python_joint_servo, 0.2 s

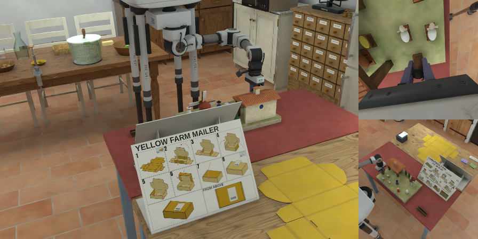R joints -98 89 91 114 92 89 74, 581 296 70, 1 0 -100, -100 0 -1, 22. Torso joints 626. Base. Camera 2067 -667 847, -84 30 -46, 37 93 -5
arm.servo_j([-1.713, 1.548, 1.591, 1.991, 1.600, 1.555, 1.288])
arm.gripper.move(0.022)
torso.move(0.626)
base.move(0.000, 0.000, 0.000)

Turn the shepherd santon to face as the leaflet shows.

arm.servo_j([-1.713, 1.556, 1.580, 1.991, 1.588, 1.563, 1.288])
arm.gripper.move(0.000)
